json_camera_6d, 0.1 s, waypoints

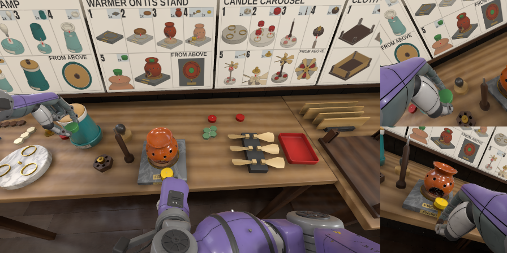R -65 195 462, -20 46 87, 14 -86 49, 1, tips 18 35 124, 17 58 126, 7 45 63, -10 43 56. L -323 -1 450, 24 64 73, 0 76 -66, 16, tips 15 -25 125, 15 -68 125, 6 -45 65, -10 -42 58. Base. Head 0 48. Camera 737, 0 -67 -74
{"right": {"position": [-0.065, 0.195, 0.462], "rotation": [-0.970, -0.220, -0.107, 0.141, -0.862, 0.487], "gripper": 0.001, "thumb": [0.018, 0.035, 0.124], "index": [0.017, 0.058, 0.126], "middle": [0.007, 0.045, 0.063], "ring": [-0.010, 0.043, 0.056]}, "left": {"position": [-0.323, -0.001, 0.450], "rotation": [0.971, -0.159, -0.179, 0.003, 0.755, -0.656], "gripper": 0.016, "thumb": [0.015, -0.025, 0.125], "index": [0.015, -0.068, 0.125], "middle": [0.006, -0.045, 0.065], "ring": [-0.010, -0.042, 0.058]}, "base": [0.000, 0.000, 0.000], "head": [0.000, 0.839]}

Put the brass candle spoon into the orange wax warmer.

{"right": {"position": [-0.081, 0.194, 0.466], "rotation": [-0.969, -0.222, -0.111, 0.142, -0.862, 0.487], "gripper": 0.000, "thumb": [0.020, 0.050, 0.118], "index": [0.019, 0.041, 0.119], "middle": [0.007, 0.045, 0.063], "ring": [-0.010, 0.042, 0.056]}, "left": {"position": [-0.323, -0.001, 0.450], "rotation": [0.971, -0.159, -0.179, 0.003, 0.756, -0.655], "gripper": 0.001, "thumb": [0.015, -0.031, 0.124], "index": [0.016, -0.062, 0.124], "middle": [0.006, -0.045, 0.065], "ring": [-0.010, -0.043, 0.057]}, "base": [0.000, 0.000, 0.001], "head": [-0.012, 0.852]}
